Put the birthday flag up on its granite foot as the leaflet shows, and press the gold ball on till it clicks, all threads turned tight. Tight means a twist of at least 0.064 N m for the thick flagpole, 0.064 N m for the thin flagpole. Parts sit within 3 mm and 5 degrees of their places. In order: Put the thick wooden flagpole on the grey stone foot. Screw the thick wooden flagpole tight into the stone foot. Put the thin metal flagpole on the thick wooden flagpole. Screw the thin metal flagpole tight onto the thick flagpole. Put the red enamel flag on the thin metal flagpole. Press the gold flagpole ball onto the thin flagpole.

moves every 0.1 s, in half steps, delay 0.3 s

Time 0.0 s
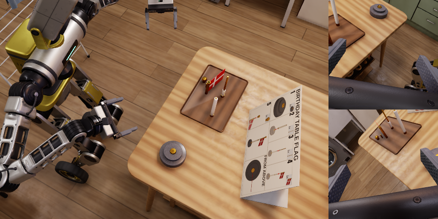C561 R467783405575540553544530415110e366785343 L497796518504541409400502496110e432807581

hold
R500496500 L500496500
R500484500e500484500 L500484500e500484500
R500468500e500466500 L500468500e500466500
R500454500e500456500 L500454500e500456500
R500448500e504456499 L500446500e504452501
R500448500e504458499 L500448500e504452501
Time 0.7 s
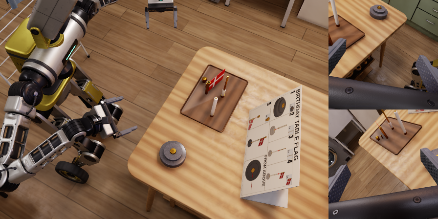C561 R467780405575540553544530415110e366782343 L497792518504541409400503496110e432803581

R500456500e502458500 L500456500e500456500
R500458500e500456500 L500460500e498458500
R500456500e500456500 L500458500e500458500
R500458500e500458500 L500458500e500458500
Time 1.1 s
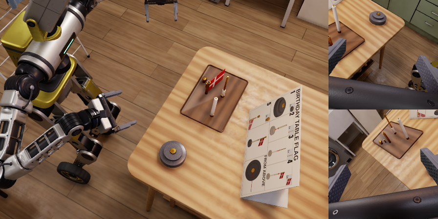C561 R467769405575540553544530415110e367773343 L497781518504541409400503496110e432793581

R500460500e500458500 L500458500e500458500
R500468500e496458501 L500466500e496462499
R500482500e494468500 L500482500e495474497
hold
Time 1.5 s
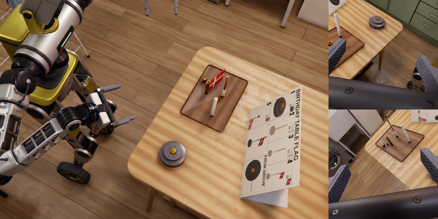C561 R467760405575540553544530415110e367764343 L497772518504541409400503496110e432784581

hold
hold
hold
hold
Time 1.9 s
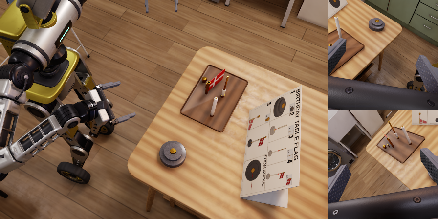C561 R467758405575540553544530415110e366760343 L497770518504541409400502496110e432781581

B500500497
B501500487
B502500474
L500500498 B502500462
R499500498 B503500451
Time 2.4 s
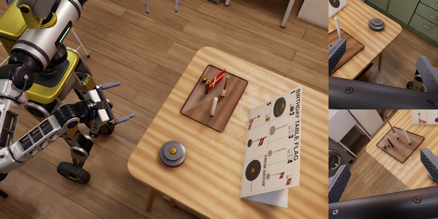C561 R467758403576540552543530415110e364760344 L498770517503541409400503498110e433781580

B504500441
L500500498 B504500433
B504499427
B505499424
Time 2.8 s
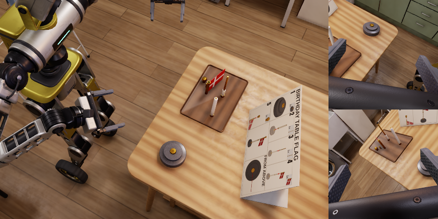C561 R457758392582540541530530410110e348759347 L504770500490541409401503512110e449781572

L499498498 B505500422
R500500498 B505500423
B505500426
B504500431
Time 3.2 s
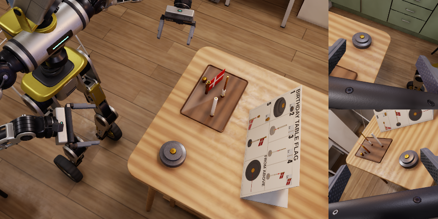C561 R439758376589540522509530405110e323759357 L509770471470541414406502534110e472781554

B504500438
L501500502 B503500448
R501500502 L501500502 B503500458
B502500470
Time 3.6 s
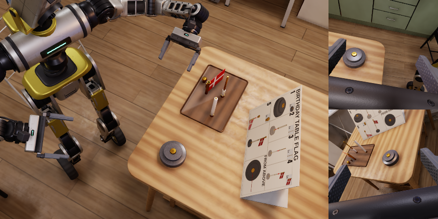C561 R420758366592540503490530405110e302759372 L508770444453541422415502552110e489781533

B501500482
R502500500 L501500502
hold
hold
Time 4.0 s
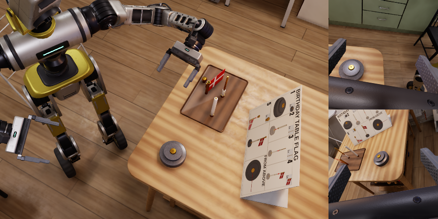C561 R411758363591540494481530407110e294759379 L505770432446541427420502560110e495781522

hold
hold
L512508501505488487460
L525518500513474474460
L529520501514468470460
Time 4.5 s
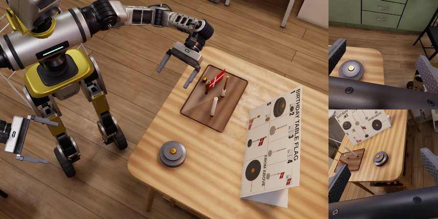C561 R411758363591540494481530407110e294759379 L506770432446541427420503560110e495781522

L533520502513466472473
L534522502513462474500
L536522505514460477500
L540524506514458479500
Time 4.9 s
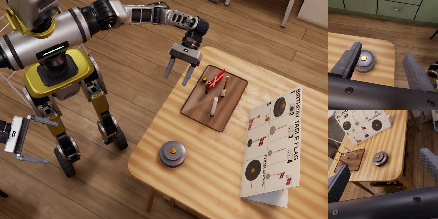C561 R411758363591540494481530407110e294759379 L510773433468554423412513546052e492781526

L544526507513454483500
L548528508511450488500
L551532511512444495500
L559538513513436505500
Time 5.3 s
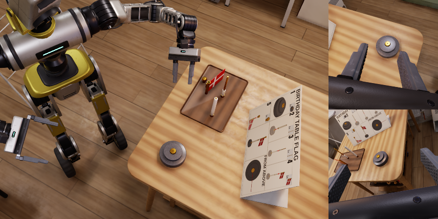C561 R411758363591540494481530407110e294759379 L519778434501565424405525519048e488781530

L562542515514430518500
L564546518515428532500
L559548519514428543500
L553548517514430551500
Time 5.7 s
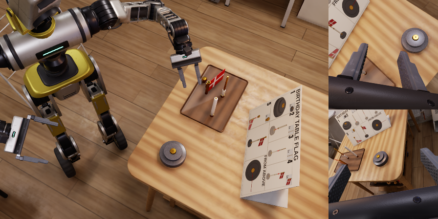C561 R411758363591540494481530407110e294759379 L530786436532572438405525480048e491778530

L543544517516432553500
L533532515513446540500
L522520510510462525500e531438483
L515516506508472518500e527436484
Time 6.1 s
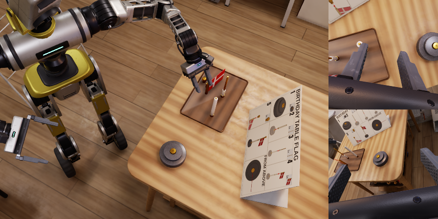C561 R411758363591540494480530407110e294759379 L542796440531588464423500436048e502767523

L515514506508474518500e523442481
L516514508508472518500e514486477
L524520512511464521500
L526534511516452527500
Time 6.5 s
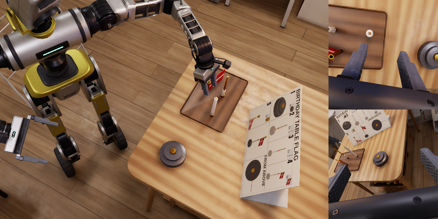C561 R411758363591540494481530407110e294760379 L547801442520596479445493417048e508754519

L529540509520448528500
L519542505517460521500
L512540503512476511500
L505526503507488504500
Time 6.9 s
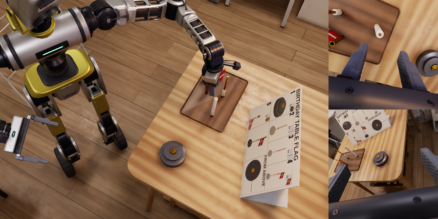C561 R411758363591540494481530407110e294759379 L552806444507599492474494404048e510764507

hold
L500500500500500500500
hold
L500504500500500500490
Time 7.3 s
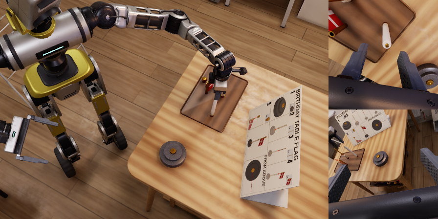C561 R411758363591540494481530407110e294759379 L555813445500600500491500400048e511767501

L501526494
L500552490
L500568492
L501570494
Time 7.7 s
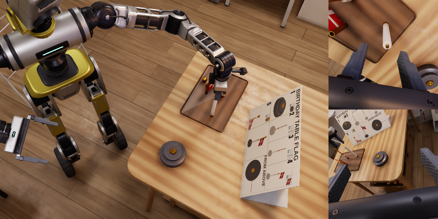C561 R411758363591540494481530407110e294759379 L555815444500600500491500400048e511768501

L500562498
L500550500
L500528500
hold
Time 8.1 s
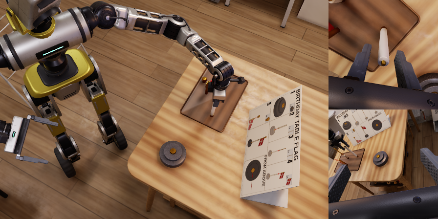C561 R411758363591540494481530407110e294759379 L555829443500600501491500400038e509773498

L500500500
L500498500500500500462
hold
hold
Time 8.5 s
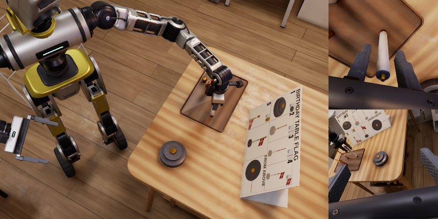C561 R411758363591540494481530407110e294759379 L555832443500600500491500400038e508774498

hold
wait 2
L500472500
L499442498500498500500
L487418486498488500500
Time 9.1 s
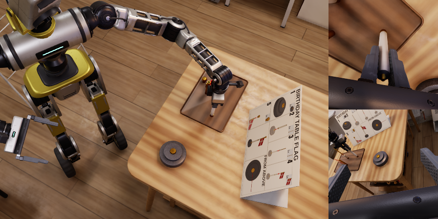C561 R411758363591540494481530407110e294759379 L555832443500600500491500400015e508774498

L470414470500476500500
L451436447500460500500e501508471
L435464428500446500500e500516459
L425480420500438502500e503506455
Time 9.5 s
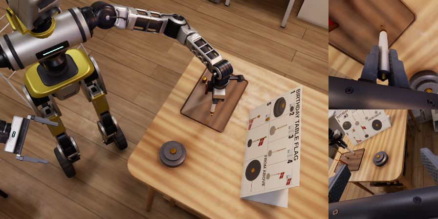C561 R411758363591540494481530407110e294759379 L552817440500600500500500400015e510770499

L423482419500436502500e507494454
L423484419500436500500e506490450
L423486421500436500500e506488444
L423486419500436502500e501490438
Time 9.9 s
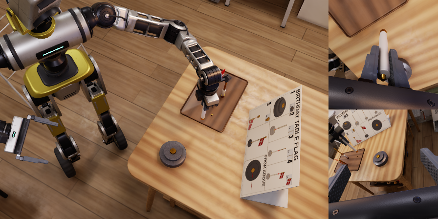C561 R411758363591540494481530407110e294759379 L537811424500600500541500409015e511771489

L425486420500436502500e496492433
L427488422500438500500e489500427
L432494427500442500500
L450510446498456500500
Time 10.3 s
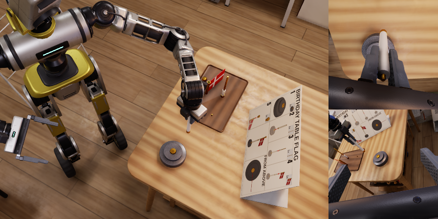C561 R411758363591540494481530407110e294759379 L521808407500600500578500437015e511769476

L470524470498474500500
L488520489
L497508497500498502500
hold
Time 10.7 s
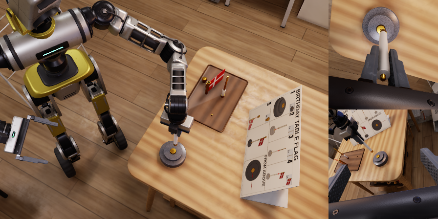C561 R411758363591540494481530407110e294760379 L510810395501600500594499465015e508772465

hold
L498516500
L496534499
L498538500
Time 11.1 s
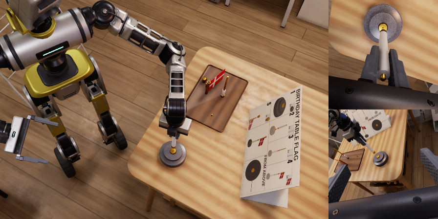C561 R411758363591540494481530407110e294760379 L509811395500600500594500466015e507773465

L500530500
L498522500
L498516500
L500510498
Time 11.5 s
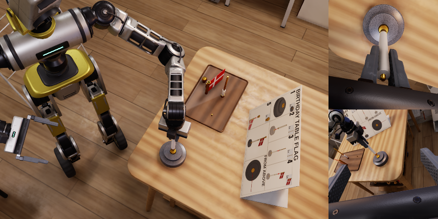C561 R411758363591540494481530407110e294760379 L509817395500600500594500466015e506775466

L500510500
hold
hold
L498506500
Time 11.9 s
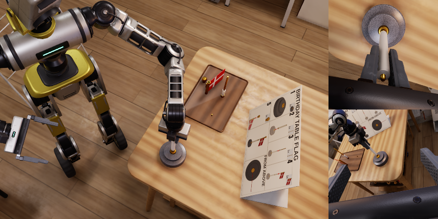C561 R411758363591540494481530407110e294760379 L509820394500600499594500466015e506776466

hold
L498506500502508499500
L498506500502548499500
L498506500502594500500
L498506500502616500500
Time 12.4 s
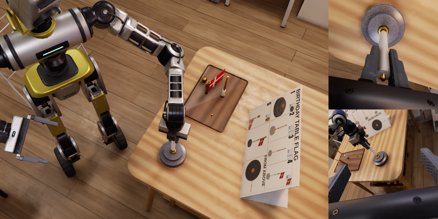C561 R411758363591540494481530407110e294760379 L509820394500600499593500464015e506776466

L498506500500622498500
L498506501500622498500
L498506501500624498500
L498506501500624500500
